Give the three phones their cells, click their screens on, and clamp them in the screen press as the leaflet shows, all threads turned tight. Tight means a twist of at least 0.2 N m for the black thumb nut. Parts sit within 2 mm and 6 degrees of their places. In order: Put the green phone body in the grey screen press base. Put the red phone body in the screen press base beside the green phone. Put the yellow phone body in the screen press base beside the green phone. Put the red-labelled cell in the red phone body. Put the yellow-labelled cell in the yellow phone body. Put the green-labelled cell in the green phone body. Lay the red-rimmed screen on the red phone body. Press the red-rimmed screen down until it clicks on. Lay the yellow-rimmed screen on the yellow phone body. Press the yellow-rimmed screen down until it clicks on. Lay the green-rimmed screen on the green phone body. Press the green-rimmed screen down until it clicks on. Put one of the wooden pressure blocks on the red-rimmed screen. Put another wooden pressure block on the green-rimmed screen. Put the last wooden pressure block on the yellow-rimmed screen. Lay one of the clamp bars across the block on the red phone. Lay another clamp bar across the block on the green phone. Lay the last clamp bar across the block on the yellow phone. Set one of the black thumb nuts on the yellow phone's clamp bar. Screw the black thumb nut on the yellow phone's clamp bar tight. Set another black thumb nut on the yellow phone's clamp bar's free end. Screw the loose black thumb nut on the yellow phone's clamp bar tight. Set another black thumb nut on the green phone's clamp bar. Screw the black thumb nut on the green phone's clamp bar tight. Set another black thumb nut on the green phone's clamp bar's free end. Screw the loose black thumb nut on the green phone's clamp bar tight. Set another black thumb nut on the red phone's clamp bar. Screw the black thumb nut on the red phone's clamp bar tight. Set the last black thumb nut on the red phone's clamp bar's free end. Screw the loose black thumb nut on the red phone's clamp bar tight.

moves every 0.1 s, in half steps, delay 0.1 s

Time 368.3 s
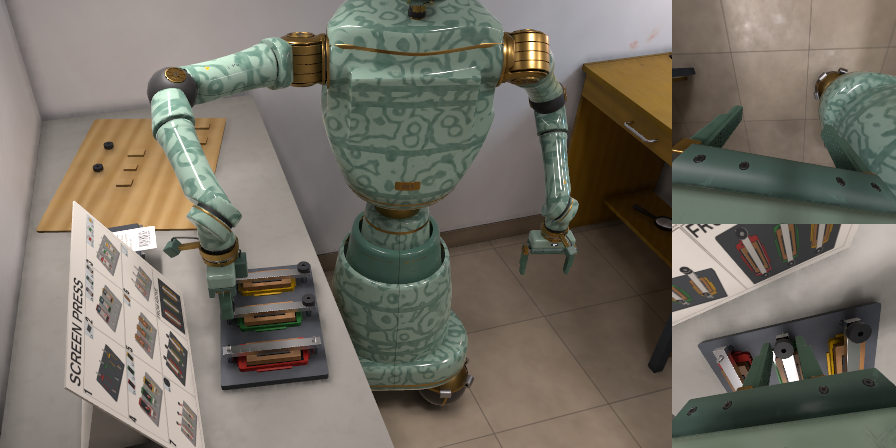C538 R452723475500600499467501594033e426644538 L646807592500600499400499498110e641698642

R502500501499384502500
R500498500499386502500
R500498500500386500500e496510503
R499500502500386500500
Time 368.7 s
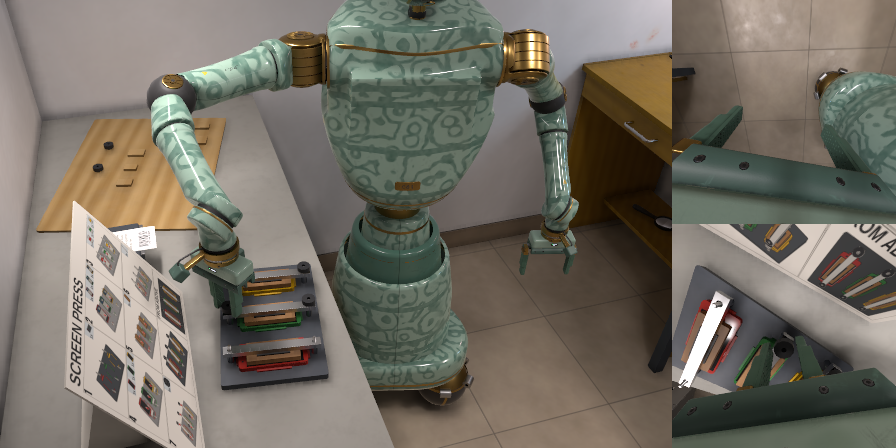C538 R452723475500600499412500548033e425647539 L646807592499600499400499498110e641698642

R502500501500386500500
R500498500499386502500
R500498500499386502500
R499500502500386500500e499508502
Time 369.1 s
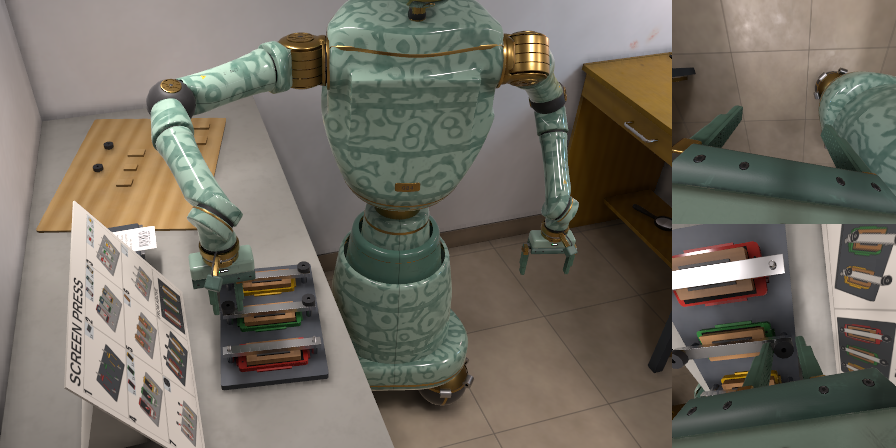C538 R452723475500600499410499457033e424650540 L646807592500600499400500498110e641699642

R500500500500386500500
R500500500500388500500
R500500500500388500500
R499498502497386501500
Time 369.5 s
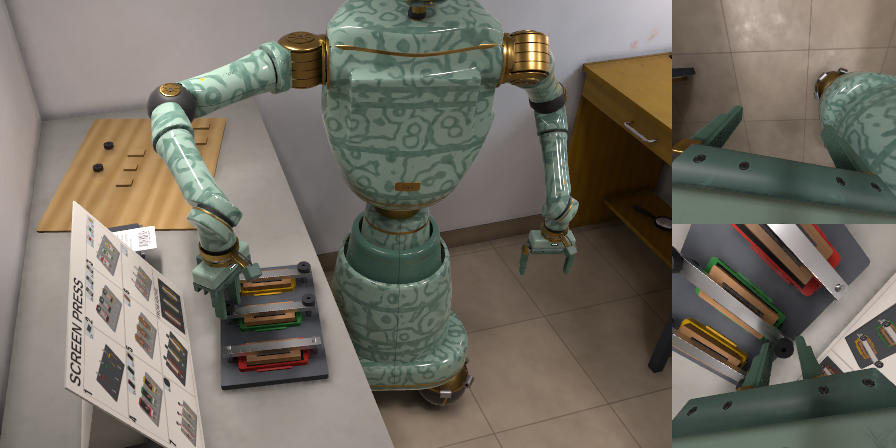C538 R452723475500600499461499408033e424652540 L646807592500600499400499498110e641699642

R499498502497386501500e496506503
R500498500500386500500
R501500498500386500500
R500500500499386502500
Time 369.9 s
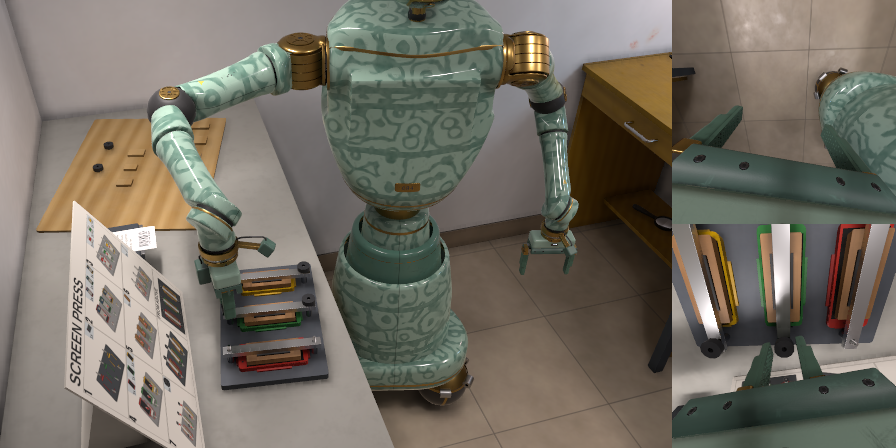C538 R452723475500600499543499410033e424654541 L646807592500600499400499498110e641699642

R499500502499386502500
R501498503500386500500
R500498500500386500500e501506503
R500500500500386500500
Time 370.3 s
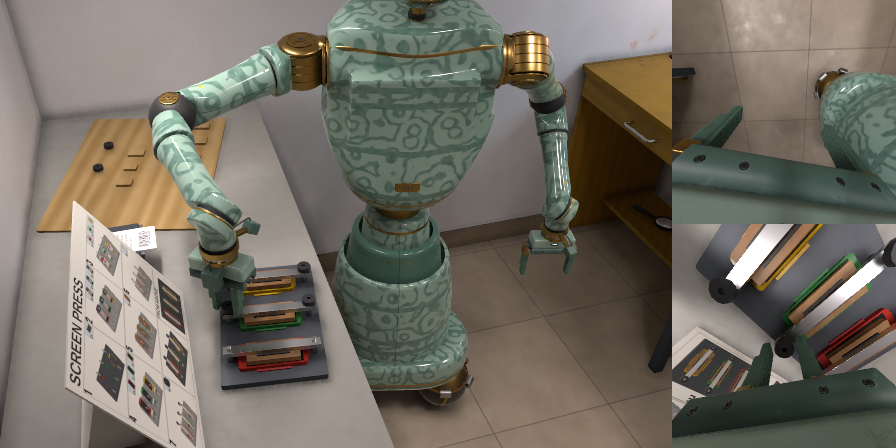C538 R452723475500600499596500471033e424657541 L646807592500600499400500498110e641699642

R500500500498386499500
R500500500500402500489
R500500500500478500500
R500498500499562502500e498488499
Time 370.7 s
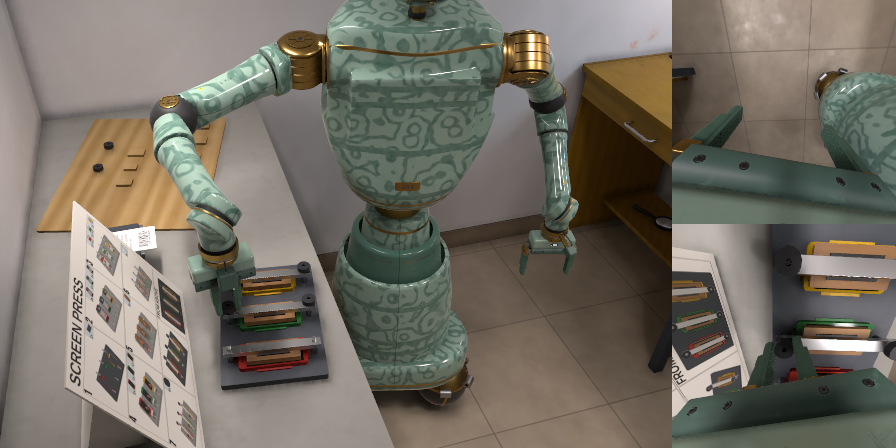C538 R452723475500600500591500542024e424659541 L646807592499600499400499498110e641699642

R500498500500606500496
R500498500500616500500
R500498500500616500500
R498498499500614500500
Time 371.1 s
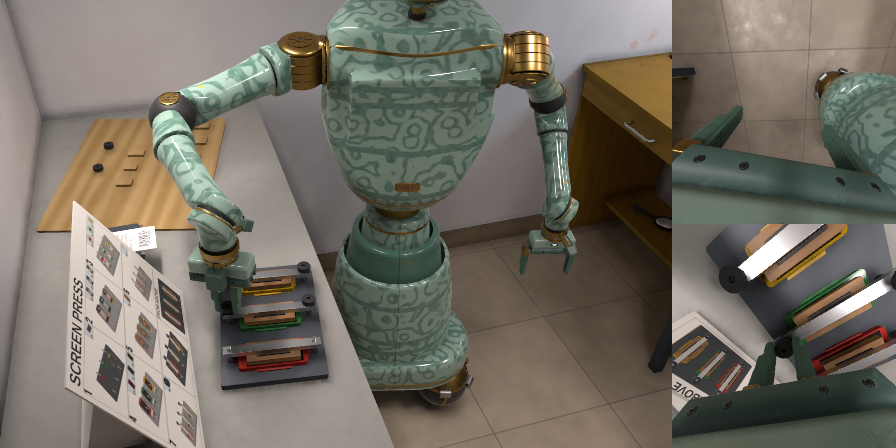C538 R452723475500600499595500469024e424657541 L646807592500600499400500498110e641699642

R498498499500614500500e501484498
R498498499500614500500
R500498500500614500500
R500498500500614500500
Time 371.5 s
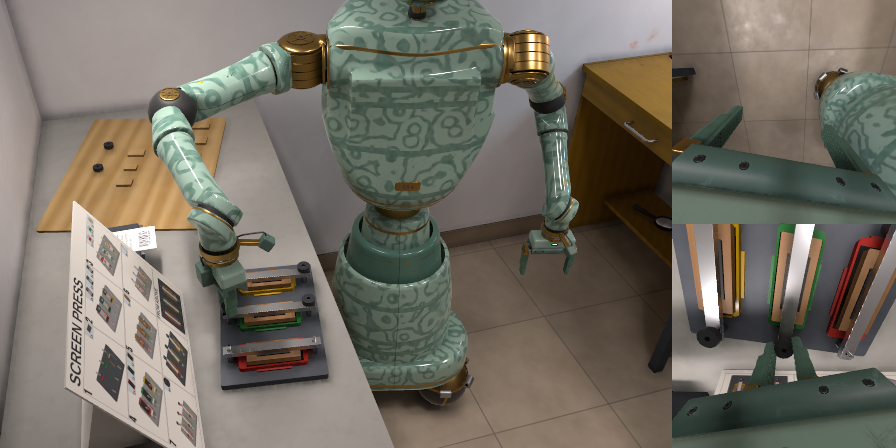C538 R452723475500600499531499405024e424654541 L646807592500600499400499498110e641699642

R500498500501614498500
R499498502501614498500e500484500
R499498502500614500500
R499498502500614500500
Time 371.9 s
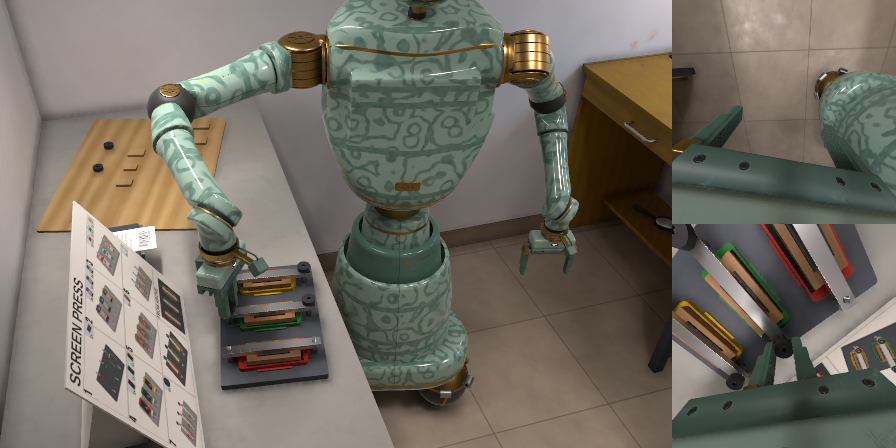C538 R452723475500600499450499413024e424651540 L646807592500600499400499498110e641698642

R499498502500614500500
R499498502501614498500
R499498502501614498500e503482495
R499498502501614498500
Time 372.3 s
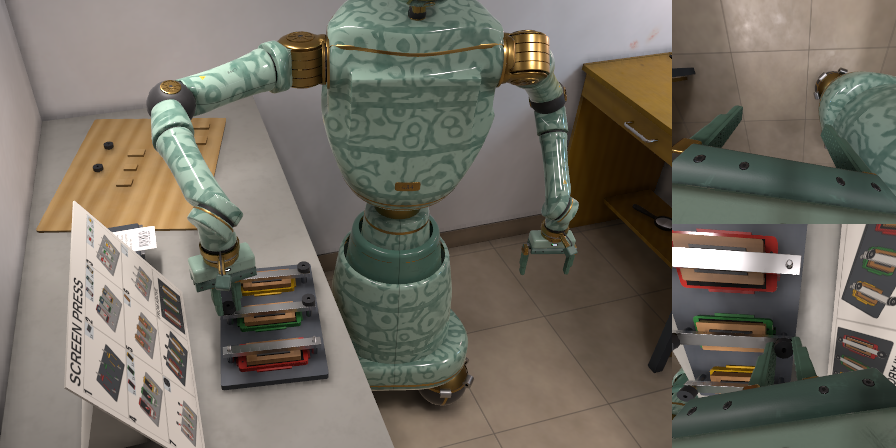C538 R452723475500600498402499479024e425649540 L646807592499600499400499498110e641699642

R499498502501614498500
R499498502501614498500
R499498502501614498500
R499498502501614498500
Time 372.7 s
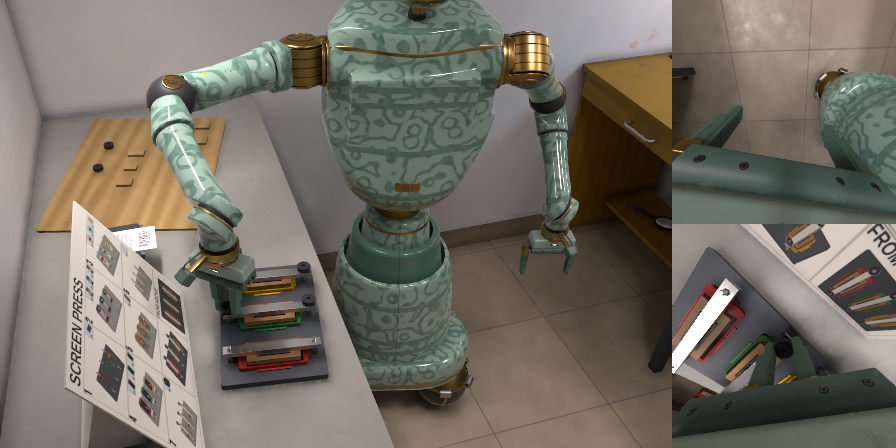C538 R452723475500600499419501559024e425646539 L646807592500600499400499498110e641699642

R499498502501614498500e506482494
R499498502500614500500
R499498502500616500500
R499498502500608500500
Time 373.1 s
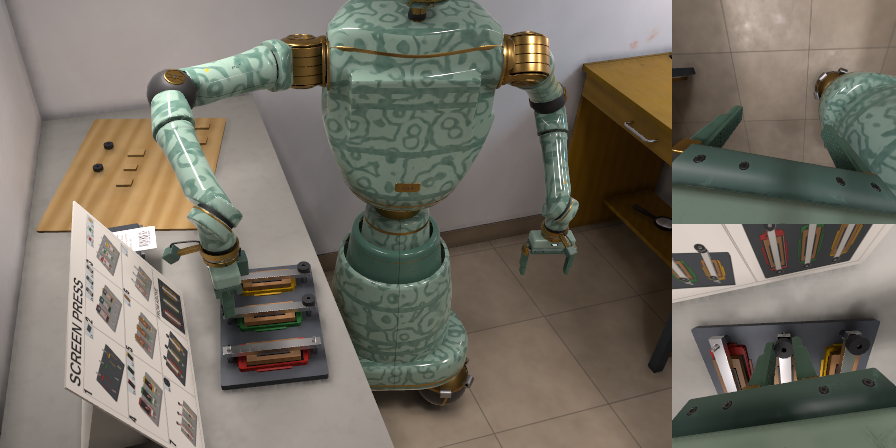C538 R452723475500600499490501599024e426643538 L646807592500600499400499498110e641699642

R499498502500568500500
hold
hold
hold
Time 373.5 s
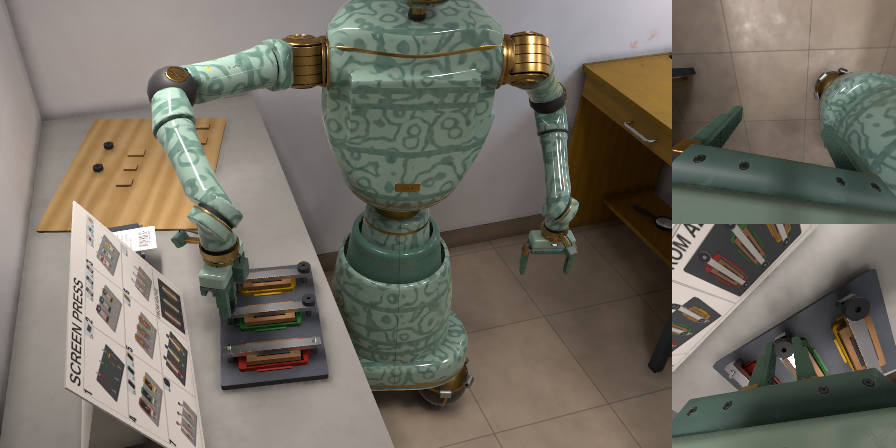C538 R452723475500600498520502598024e427642538 L646807592500600499400499498110e641699642

R499498502500454500510
R499498502500406500509e497512501
R500498500500386500500
R502500501500386500500
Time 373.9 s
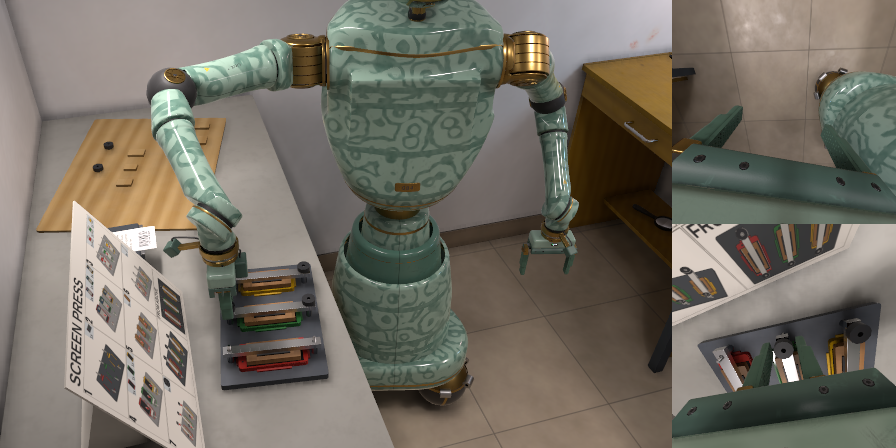C538 R452723475500600499477501597033e426643538 L646807592500600499400500498110e641699642

R500500500500386500500
R500498500500386500500e496512503
R500498500499386502500
R500500500499386502500
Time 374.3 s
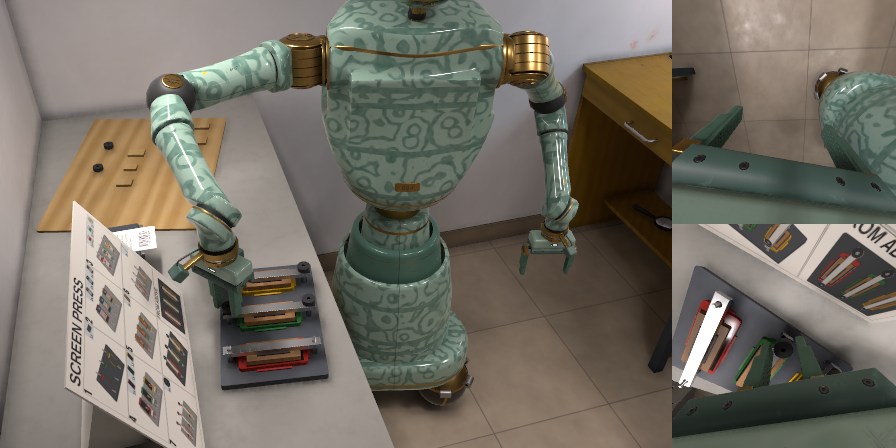C538 R452723475500600499412501548033e425646539 L646807592500600499400500498110e641699642

R500500500500386500500
R500500500500386500500e499510502
R500498500500386500500
R500498500500386500500
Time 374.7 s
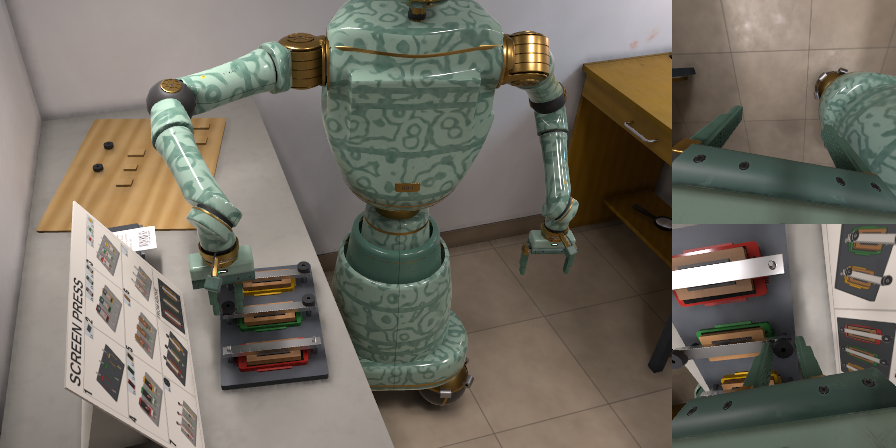C538 R452723475500600499410500457033e425650540 L646807592500600499400500498110e641699642

R499500502500388500500
R499500502499386502500
R502500501497386501500e498506504
R500500500498386499500
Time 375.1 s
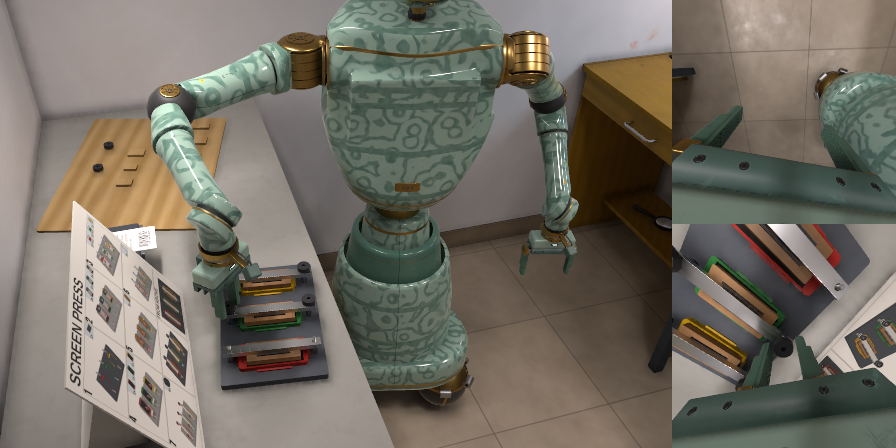C538 R452723475500600499472499404033e424652540 L646807592500600499400500498110e641699642

R500498500500386500500
R499500502499386502500
R502500501499386502500
R500498500500386500500
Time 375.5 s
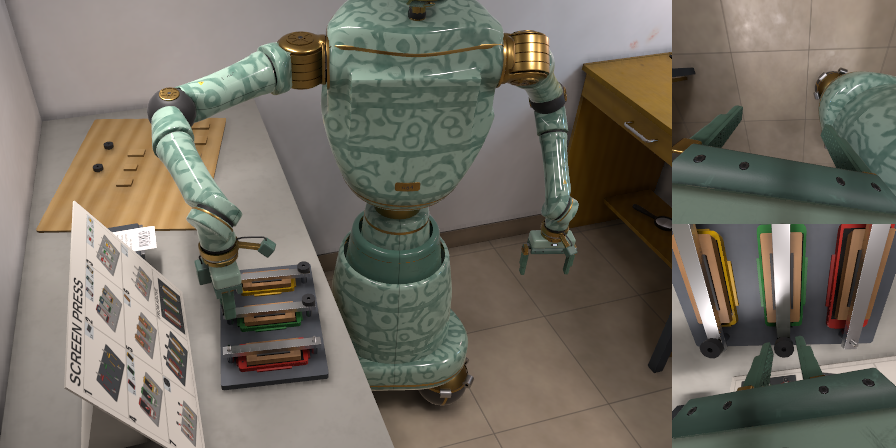C538 R452723475500600499552499415033e424655541 L646807592500600499400499498110e641699642

R500498500500386500500e500506500
R500500500500386500500
R500500500497386501500
R500500500498386499500
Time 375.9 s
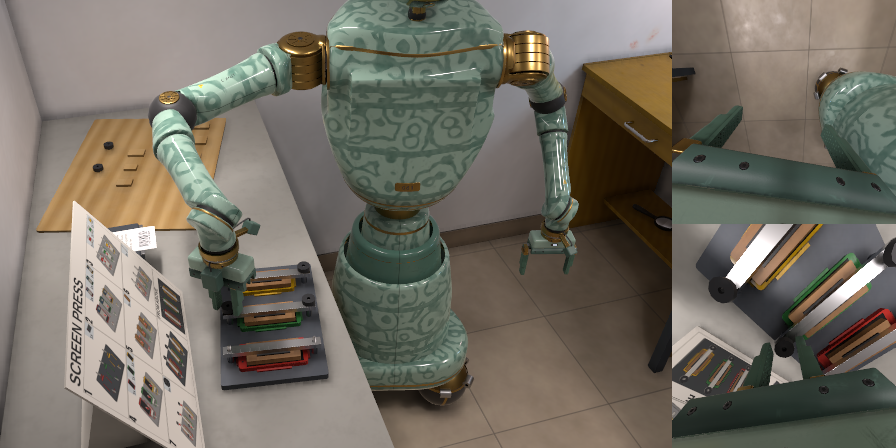C538 R452723475500600499596500472033e424656541 L646807592500600499400499498110e641699642

R499498502500386500500
R500498500500402500489e500502500
R502500501500480500500
R500498500499564502500
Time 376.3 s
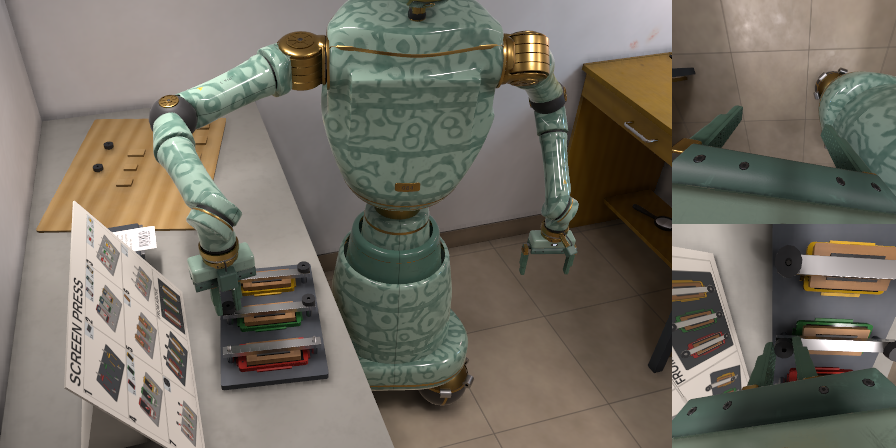C538 R452723475500600499593500537025e424658541 L646807592499600499400499498110e641699642

R500498500500606500500
R500498500500614500495
R498498499500614500500
R498498499500614500500
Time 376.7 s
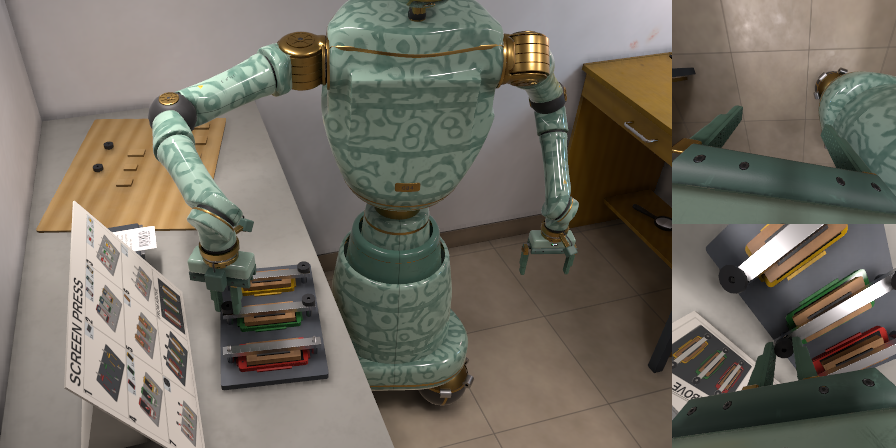C538 R452723475500600499591500459025e424657541 L646807592500600499400499498110e641699642

R498498499500614500500e501484498
R498498499500614500500
R498498499500614500500
R498498499501614498500
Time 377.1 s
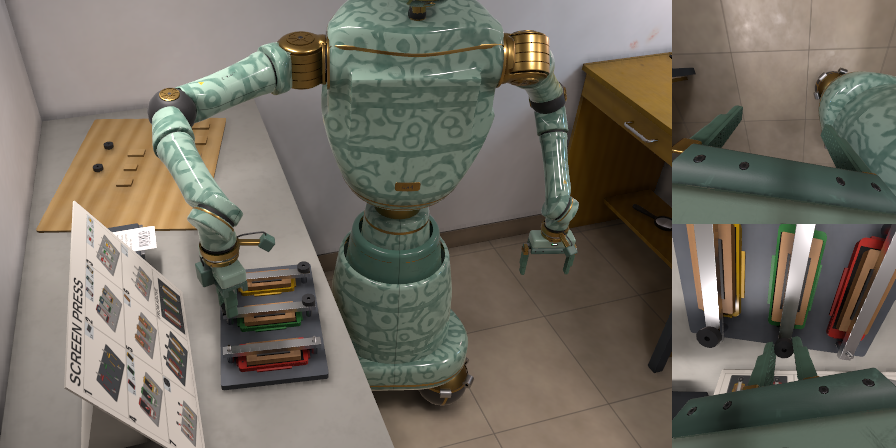C538 R452723475500600499531499405025e424654541 L646807592499600499400499498110e641699642

R500498500501614498500
R499498502500616500500e502482496
R499498502502614501500
R499498502502614501500
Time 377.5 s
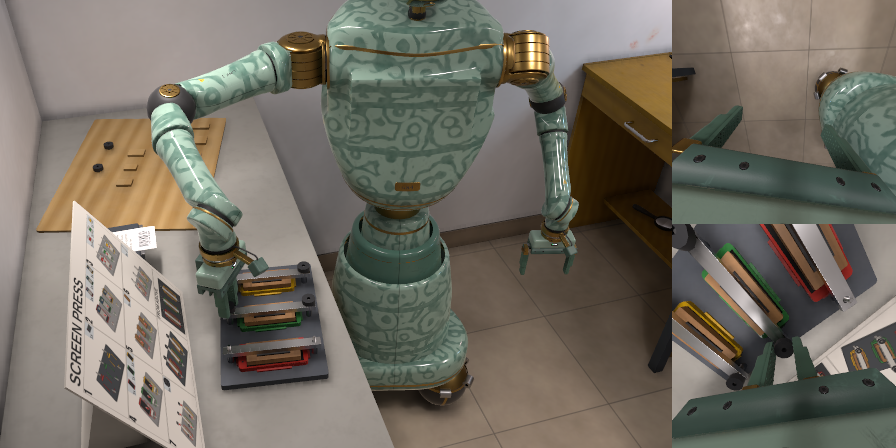C538 R452723475500600499450499413025e424651540 L646807592500600499400499498110e641698642

R499498502501614498500
R499498502501614498500
R499498502501614498500
R499498502500614500500e503484495
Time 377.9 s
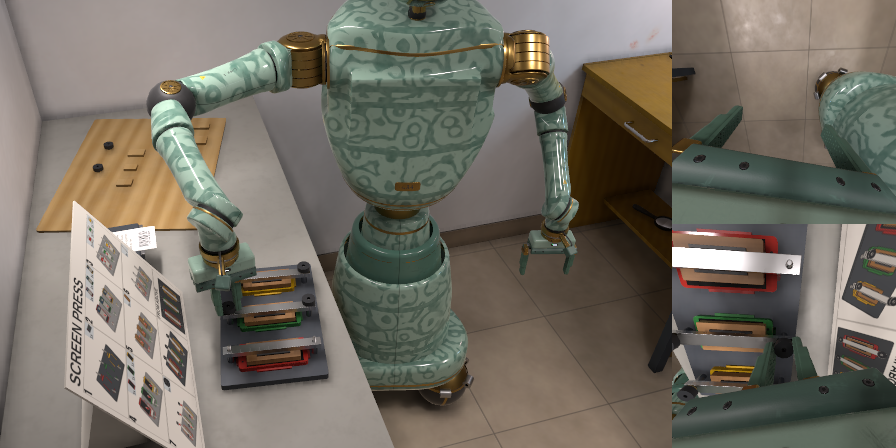C538 R452724475500600499405500469025e424650540 L646807592500600499400499498110e641699642

R499498502500614500500
R499498502501614498500
R499498502501614498500e505482496
R499498502501614498500
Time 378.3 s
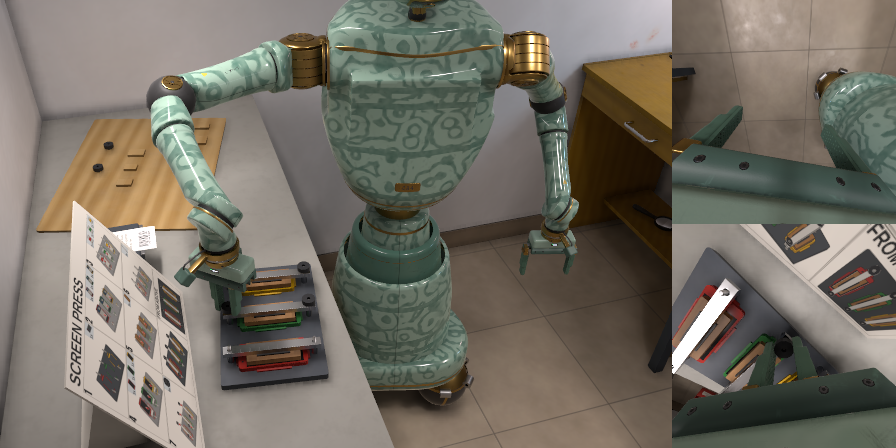C538 R452724475500600499419501559025e425646539 L646807592500600499400500498110e641699642

R499498502500614500500
R499498502500614500500
R499498502500614500500
R499498502500598500510
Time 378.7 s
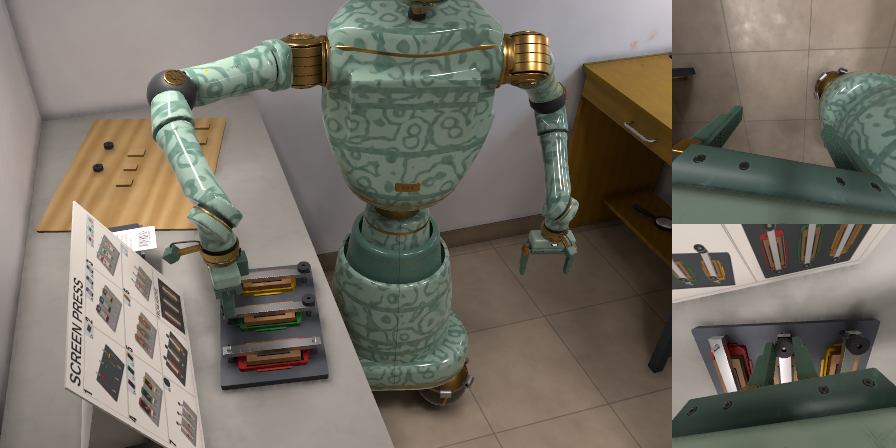C538 R452724475500600499489501599025e426643538 L646807592500600499400499498110e641699642

R499498502500522500508e504490497
R500498500500438500500
R500498500500394500500
R499498502500384500500
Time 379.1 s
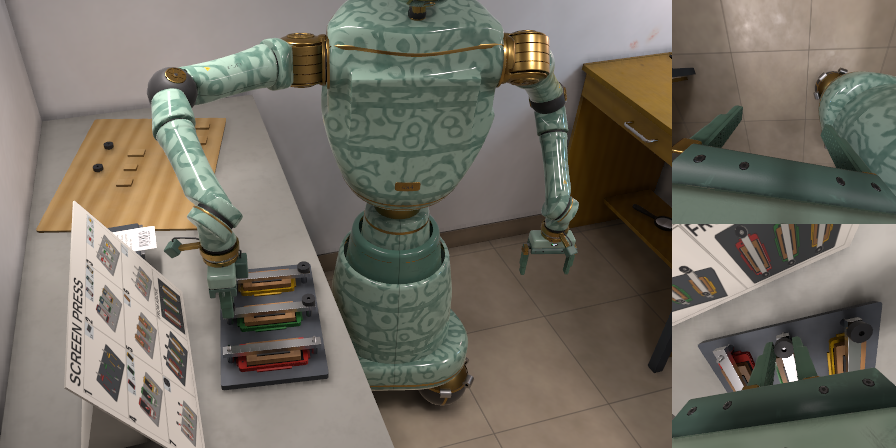C538 R452724475500600499477501597025e426643538 L646807592500600499400499498110e641698642

R499498502500384500500
R500498500499386502500
R500500500499386502500
R502500501500386500500e497512501
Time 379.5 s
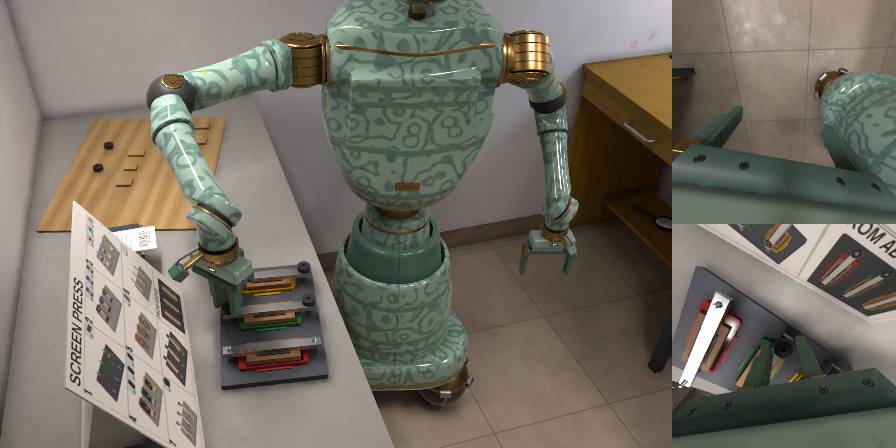C538 R452723475500600499408500538033e425648539 L646807592500600499400499498110e641699642

R500500500500386500500
R500498500499386502500
R500498500499386502500
R499500502500388500500e499510502
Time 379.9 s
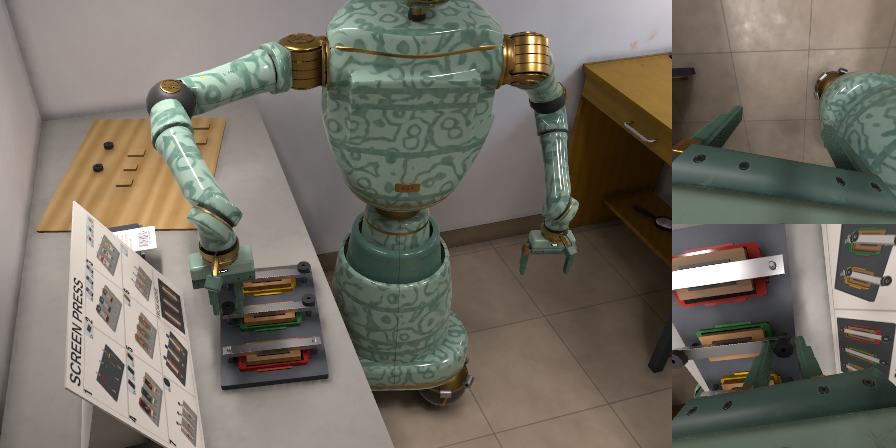C538 R452723475500600498406499466033e424650540 L646807592500600499400500498110e641699642

R500500500500388500500
R500500500500386500500
R500498500500386500500
R499498502499386502500e499506502
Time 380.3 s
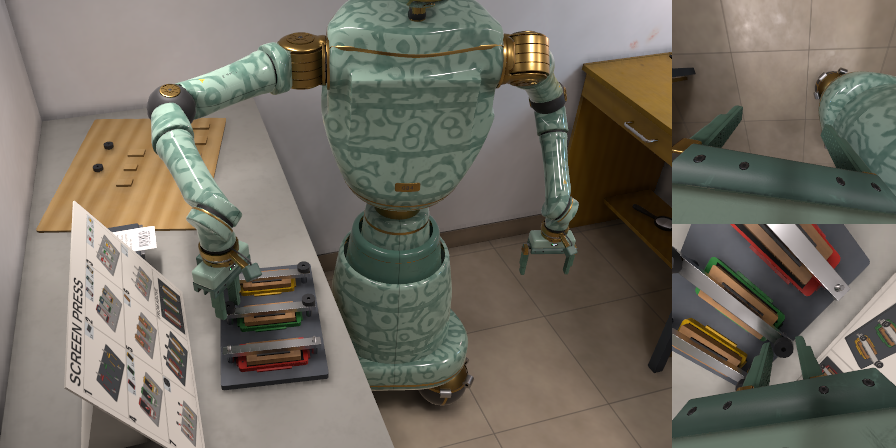C538 R452723475500600499471499404033e424653540 L646807592500600499400500498110e641699642

R501500503497386501500
R502498501498386499500
R500500500500386500500
R500500500499386502500
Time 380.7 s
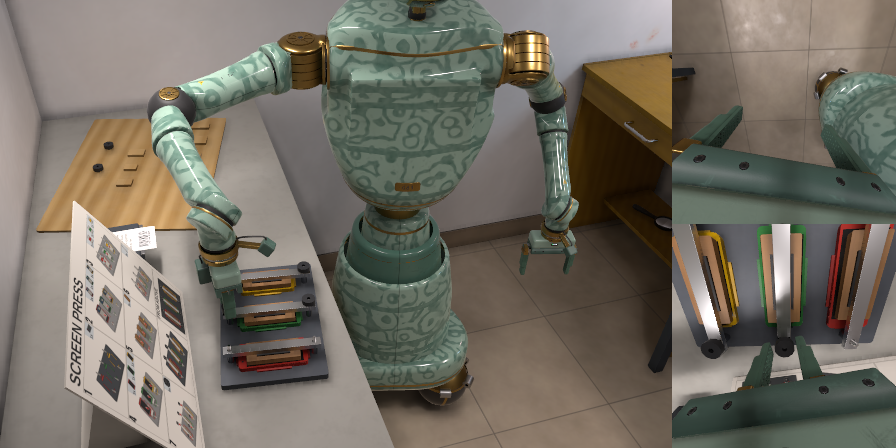C538 R452723475500600499552499415033e424655541 L646807592500600499400499498110e641699642

R500500500499386502500e500506500
R500498500500386500500
R500498500500386500500
R500500500500386500500
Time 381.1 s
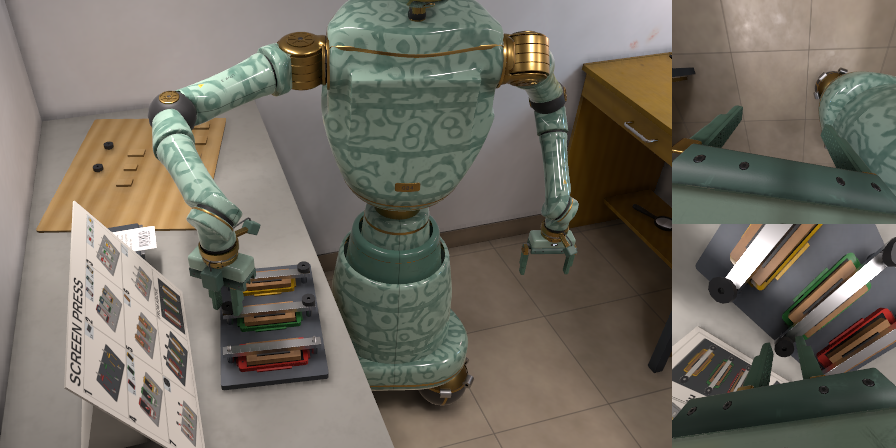C538 R452723475500600499598500482033e424657541 L646807592500600499400499498110e641699642

R500500500497386501500
R500500500497394501500
R499498502500432500500
hold
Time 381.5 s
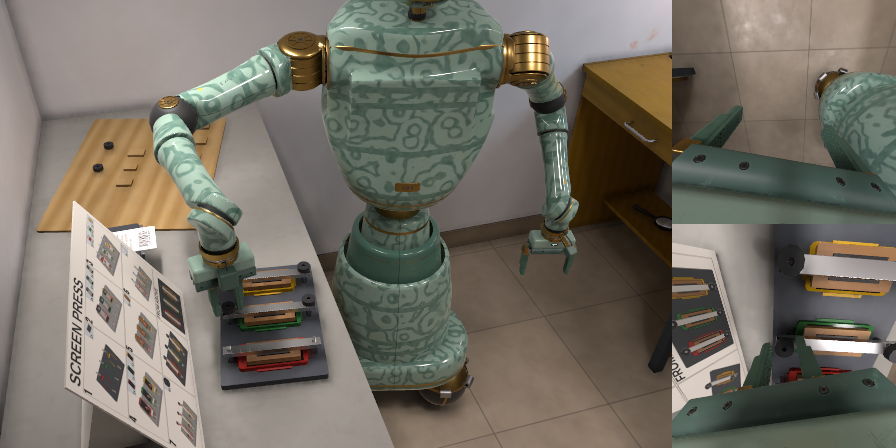C538 R452723475500600499587501550033e424660542 L646807592500600499400500498110e641699642

hold
hold
R502500501500546500489e500490500
R502500501500594500500
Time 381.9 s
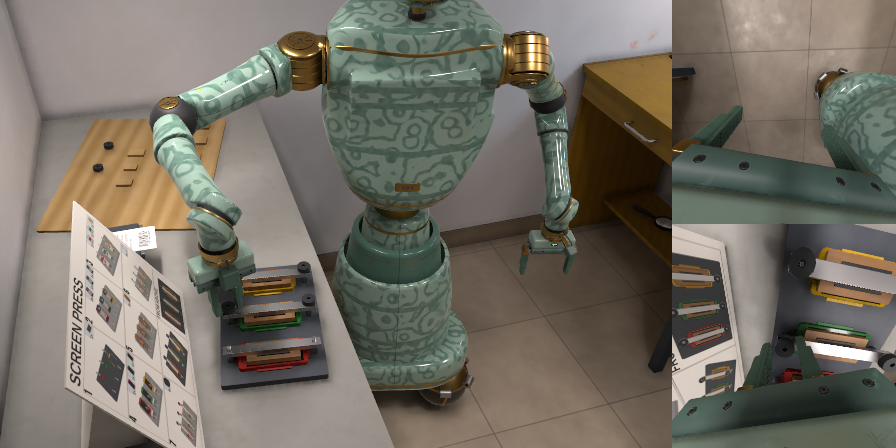C538 R452723475500600499588501548030e424660542 L646807592500600499400500498110e641699642

R500500500500614500500
R500500500501614498500
R500500500501614498496e499484497
R498500499500614500500
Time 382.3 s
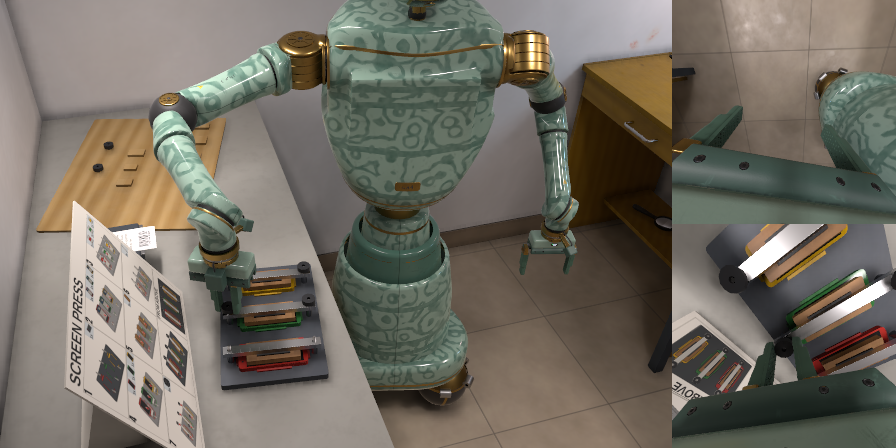C538 R452723475500600499591499459024e424656541 L646807592499600499400499498110e641699642

R498498499500614500500
R498498499500614500500
R498498499500614500500
R500498500500614500500
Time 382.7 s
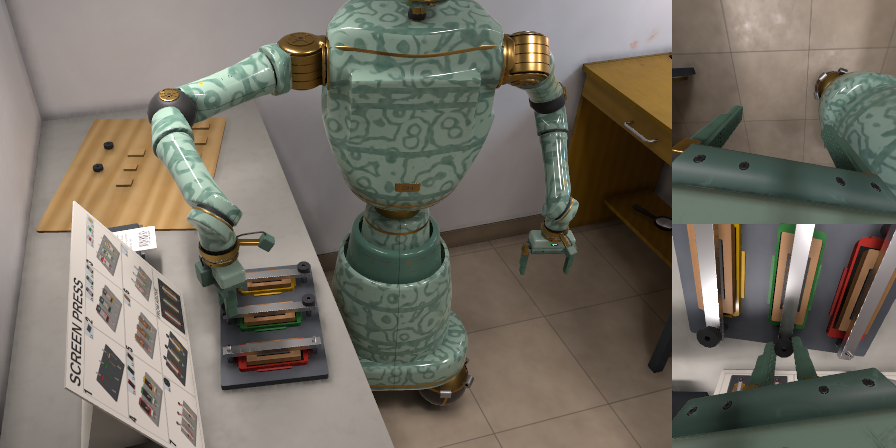C538 R452723475500600499541499409024e424655541 L646807592500600499400499498110e641699642

R500498500500614500500e502484496
R500498500501614498500
R500498500501614498500
R499498502500614500500
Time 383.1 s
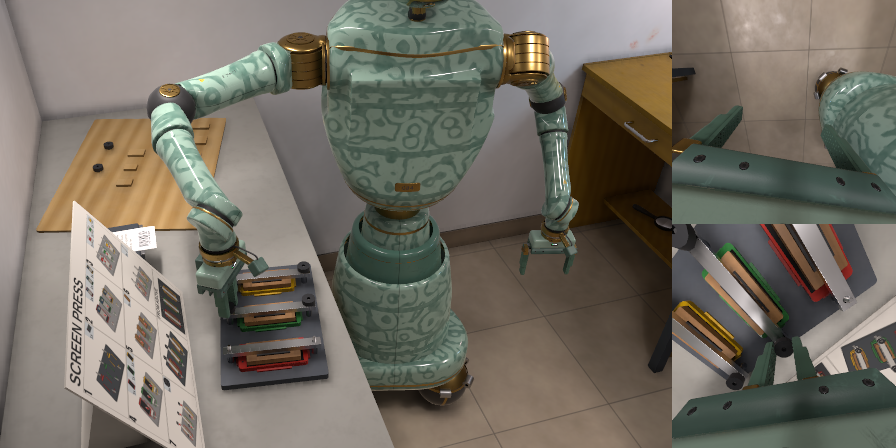C538 R452723475500600499450499413024e424652540 L646807592500600499400500498110e641699642

R499498502500614500500
R499498502501614498500e503484495
R500498500501614498500
R500498500500616500500
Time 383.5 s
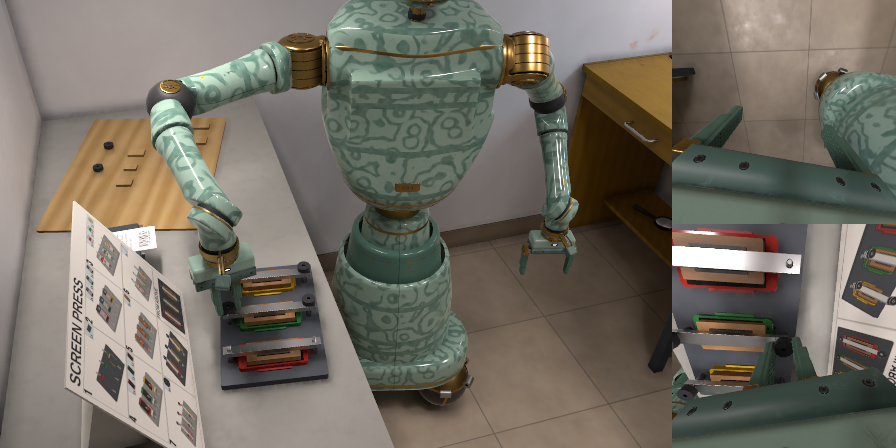C538 R452723475500600499402500479024e424649540 L646807592499600499400499498110e641699642

R500498500500614500500
R500498500501614498500
R500498500501614498500e506484494
R500498500500614500500
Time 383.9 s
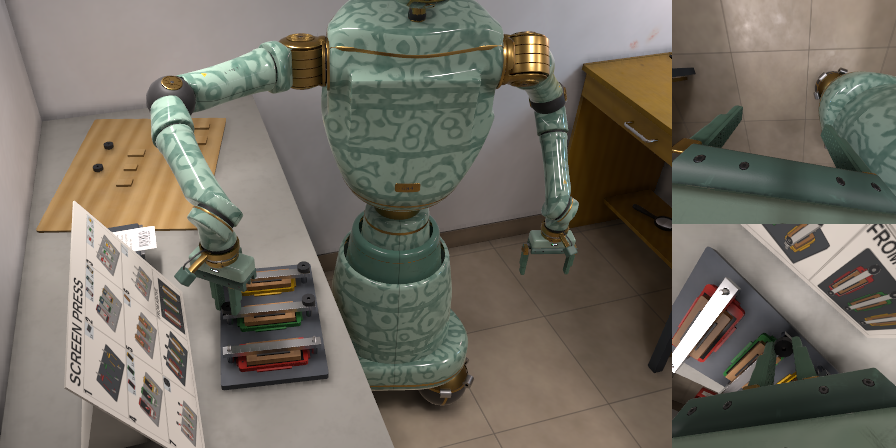C538 R452723475500600499413501550024e425647539 L646807592500600499400499498110e641699642

R498498499500614500500
R497498501500614500500
R497498501500616500500e507478495
R499500502501602498510
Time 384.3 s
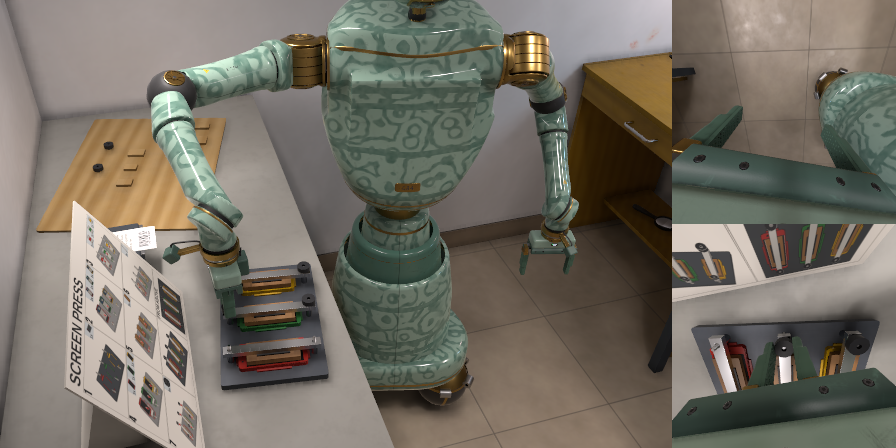C538 R452723475500600499489501599026e426643538 L646807592500600499400500498110e641699642

R502498501500534500507
R500498500500458500500
R500500500500420500500
R499500502500412500500
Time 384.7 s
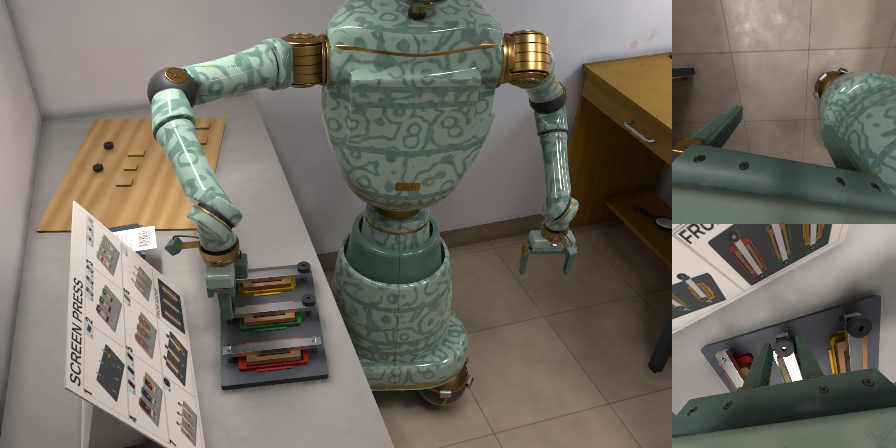C538 R452723475500600499478501598033e426643538 L646807592499600499400499498110e641699642

R501498503500412500500
R500498500500424500488
R500500500500486500500
R500500500500554500500e504488497
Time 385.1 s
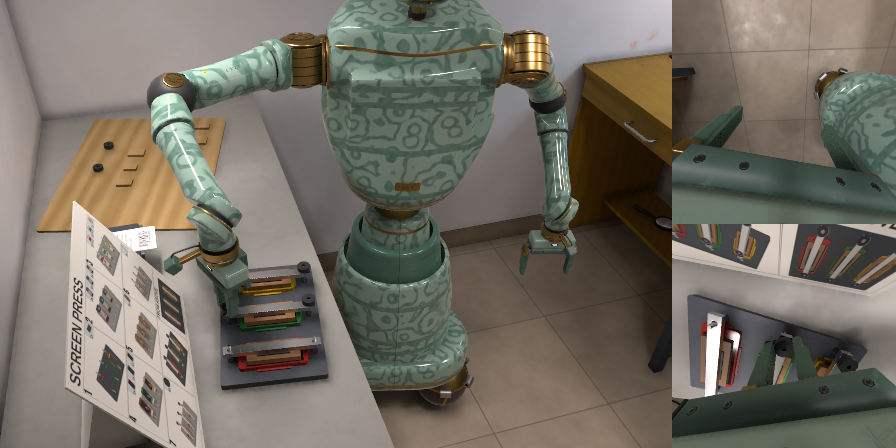C538 R452723475500600499439501580025e426646539 L646807592500600499400499498110e641699642

R500500500500588500500
R500500500500588500495
R502500501500556500500
R500500500500524500504
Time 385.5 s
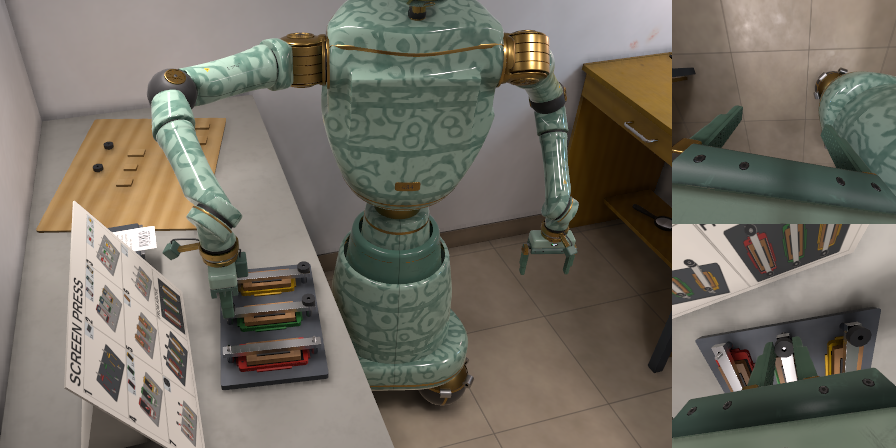C538 R452723475500600499489501599025e426643538 L646807592500600499400500498110e641699642

hold
hold
R499500502500532500500
R499500502500558500500
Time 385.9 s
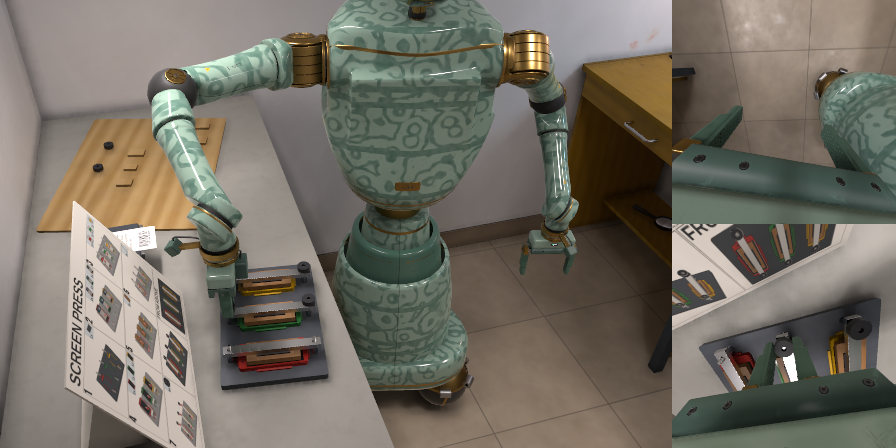C538 R452723475500600499499501600025e427643538 L646807592500600499400499498110e641699642

R500500500500546500500
R500500500500520500510
R500500500500504500508
hold
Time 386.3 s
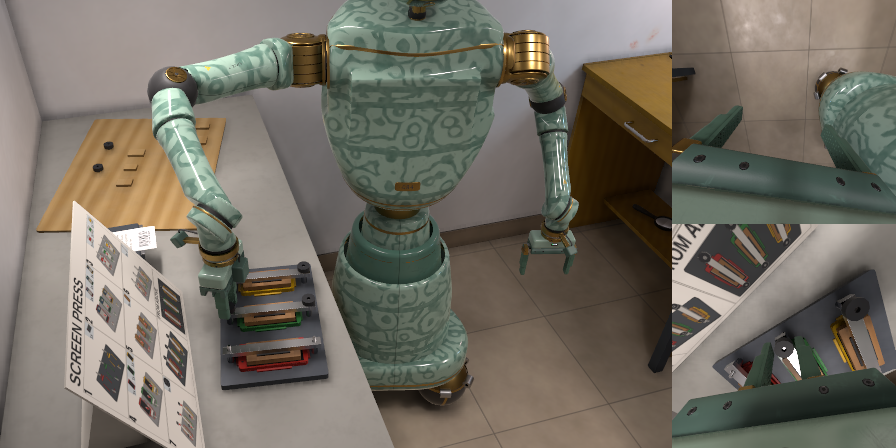C538 R452723475500600499520501598034e427642538 L646807592500600499400499498110e641699642

hold
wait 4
R499484502
R499468502
R498464508
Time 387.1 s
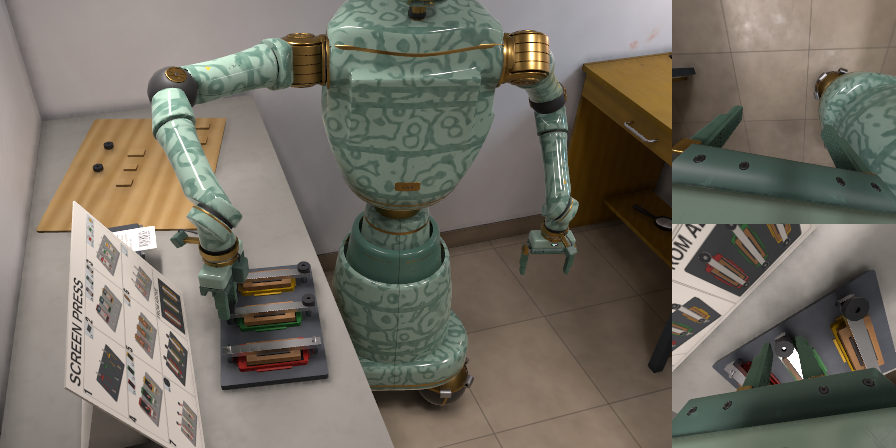C538 R452721475500600499519501598033e426641539 L646807592500600499400500498110e641699642

R491472520500498500500
R475484546500496500500
R460492574500492500500
R449496598500488500500
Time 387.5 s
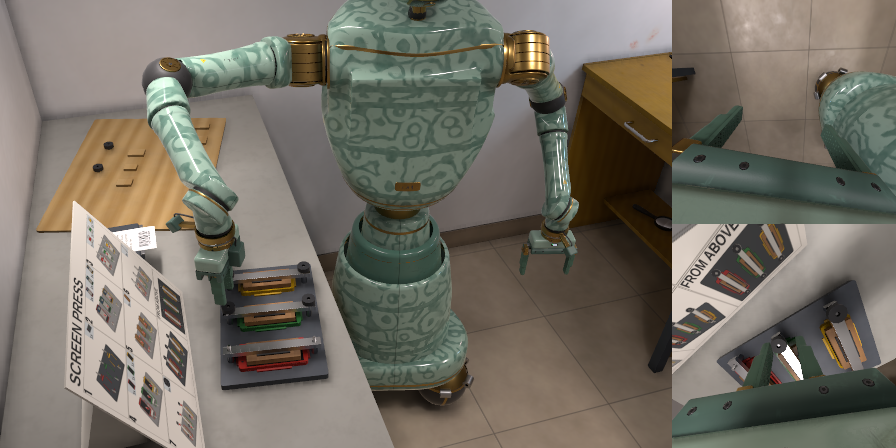C538 R450717479500600499518501598033e422639544 L646807592499600499400499498110e641699642

R443498613500486500500
R439498617502484501500
R438498619503482499500
R438498619503480499500
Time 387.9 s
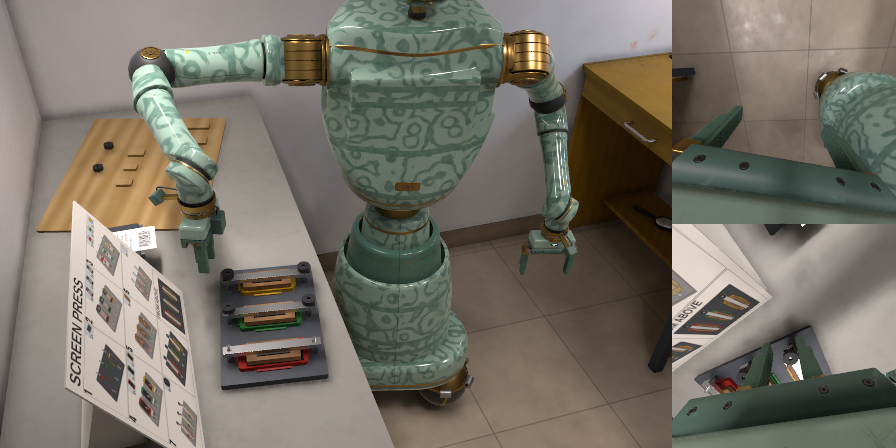C538 R438716502500600498508502600033e410645568 L646807592499600499400499498110e641699642

R437500620502480501500
R435500619502480501500
R435500619502478501500
R433500618502476501500
